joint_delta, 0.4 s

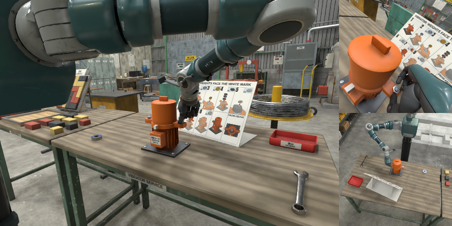R joints 98 61 -120 120 -126 36 -117, 492 -129 972, -6 20 -98, 95 31 0, 15, tips 17 26 107, 17 68 108, 6 43 75, -10 41 66, -22 39 59. Torso joints 766. Base. Camera -140 -499 1190, 81 54 -23, 55 -83 -4

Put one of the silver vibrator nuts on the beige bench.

R500501500500500499499493t500505500i500495500m500500499r500500500l501500499 B500500500
